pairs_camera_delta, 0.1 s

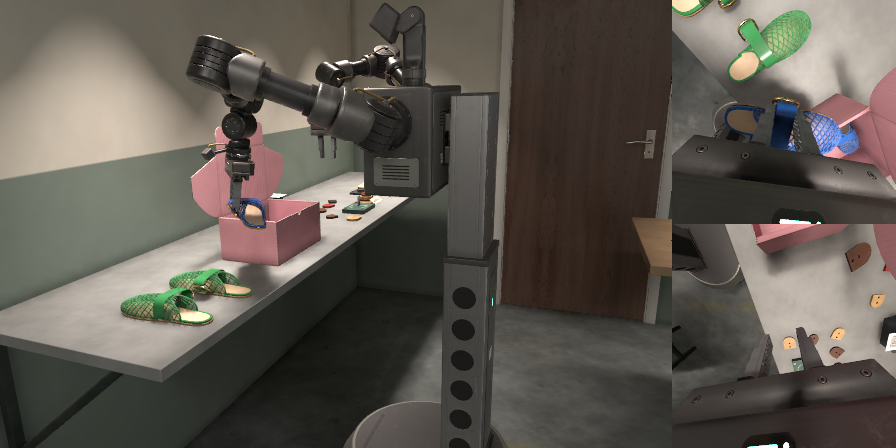R -30 -253 1968, 4 97 26, -91 -7 40, 35. L -278 -62 1474, -11 95 29, -35 -32 88, 25. Base. Camera 522, -3 -97 -24

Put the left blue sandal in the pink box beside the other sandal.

R: position x=+0 y=+0 z=+0 | L: position x=+19 y=-19 z=+66 rotation rx=+0.2 ry=+9.9 rz=+5.7 grip=-3 | base forward=+0 left=+0 turn_left=+0.0
